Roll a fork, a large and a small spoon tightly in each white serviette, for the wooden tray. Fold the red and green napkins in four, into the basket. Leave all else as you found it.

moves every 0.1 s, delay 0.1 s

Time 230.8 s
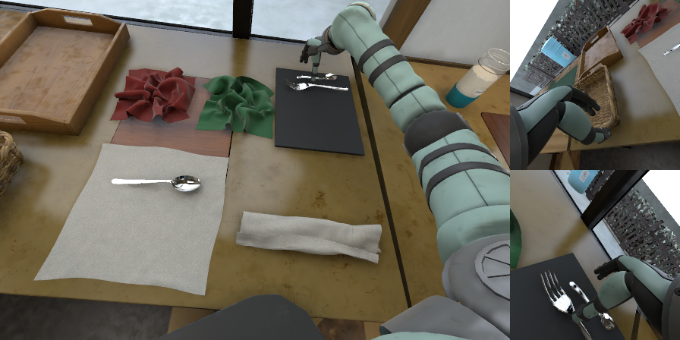C559 R554611406500600500474500597080t514493604i517586605m503586606e589573316 L397588266500600500540500408034t513484604i518437605m503438605e395502183 E477546

Rt499496499i501503499
hold
Rt500509501i500497500m500495500
Rt500512501i500490500m500489500
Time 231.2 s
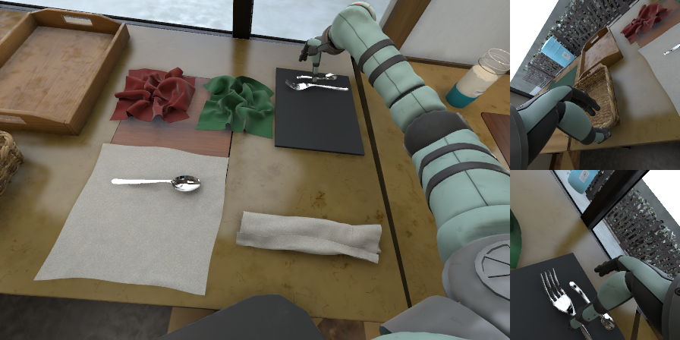C559 R554611406500600500474500597081t513491604i518586605m503588605e589573316 L397588266500600500540500408034t513484604i518437605m503438605e395502183 E477546

Rt500512501i500489500m500488500
Rt500509500i500493499m500488500
Rt500506499i500492499m500488500
Rt500503498i500489500m500488500
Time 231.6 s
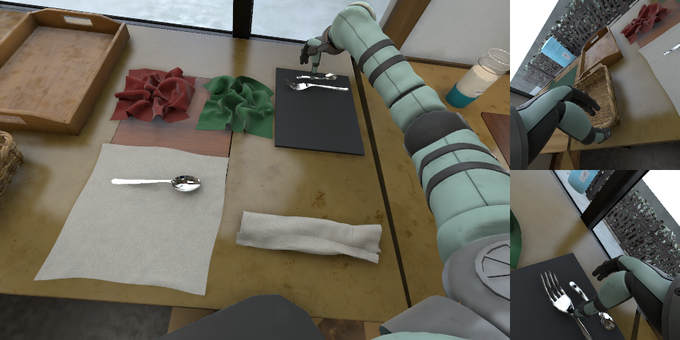C559 R554611406500600500474500597056t513505605i518574605m503573605e589573316 L397588266500600500540500408034t513484604i518437605m503438605e395502183 E477546

Rt500508499i500488500m500488500
Rt500511500i500488500m500488500
Rt500512500i500495500m500495500
Rt500511500i500495500m500495500
